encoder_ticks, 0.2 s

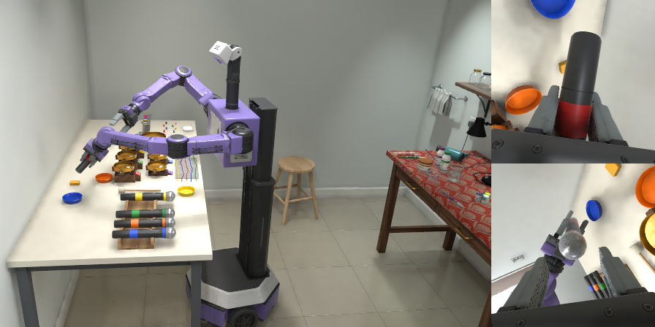R joints 142 54 38 115 98 15 102, 588 -140 270, 65 59 -48, -39 -28 -88, 68. L joints 89 8 90 47 82 57 83, 732 -30 156, 44 -49 -75, 73 -30 62, 38. Torso joints 707. Base. Camera 678 2041 1025, -30 -87 -39, -95 31 6
3659,2668,2486,3362,3162,2213,3205,68,3061,2143,3074,2586,2979,2696,2989,38,707,0,0,2048

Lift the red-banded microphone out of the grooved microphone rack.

3607,2591,2497,3306,3159,2168,3257,65,3061,2143,3076,2584,2982,2698,2986,0,707,0,0,2048
